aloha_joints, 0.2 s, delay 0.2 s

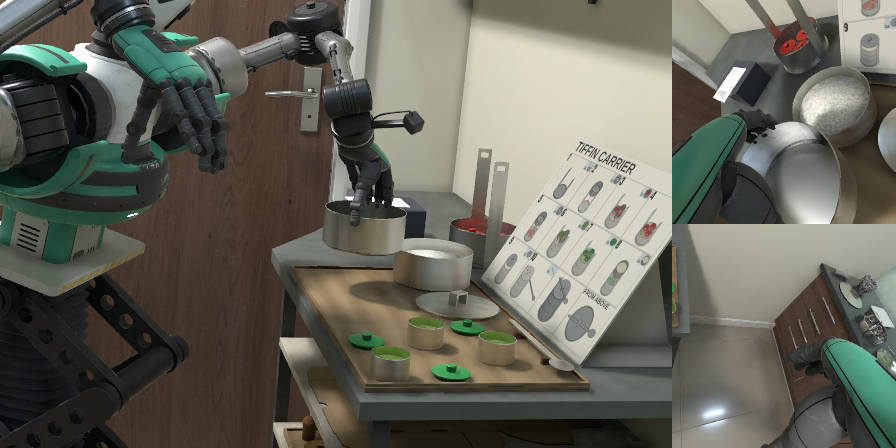R joints 121 100 -58 137 -81 102 -133, 328 -335 311, -1 1 -100, 98 -18 -1, 96, tips 15 -12 123, 21 106 124, 4 106 125, -13 107 122, -28 104 102. L joints 137 52 -121 128 89 -109 153, 410 252 135, 1 -1 -100, -8 -100 1, 96, tips 16 23 117, 22 -119 117, 4 -119 118, -12 -117 115, -28 -108 100. Torso joints 186. Base. Camera 838 -1458 535, -26 94 -23, 95 29 8
[2.395, 0.911, -2.116, 2.231, 1.556, -1.899, 2.667, 1.00, 0.016, 0.023, 0.117, 0.022, -0.119, 0.117, 0.004, -0.119, 0.118, -0.012, -0.117, 0.115, -0.028, -0.108, 0.100, 2.103, 1.738, -1.006, 2.390, -1.417, 1.787, -2.326, 1.00, 0.015, -0.012, 0.123, 0.021, 0.106, 0.124, 0.004, 0.106, 0.125, -0.013, 0.107, 0.122, -0.028, 0.104, 0.102, 0.186, 0.000, 0.000, 0.000]

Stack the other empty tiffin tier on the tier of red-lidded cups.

[2.547, 1.307, -2.159, 2.390, 1.287, -1.916, 2.125, 1.00, 0.012, 0.014, 0.120, 0.021, -0.108, 0.121, 0.005, -0.110, 0.120, -0.013, -0.115, 0.116, -0.028, -0.108, 0.100, 2.104, 1.739, -1.005, 2.389, -1.417, 1.788, -2.327, 1.00, 0.015, -0.012, 0.123, 0.021, 0.106, 0.124, 0.004, 0.106, 0.125, -0.013, 0.107, 0.122, -0.028, 0.104, 0.102, 0.185, 0.000, 0.000, 0.000]
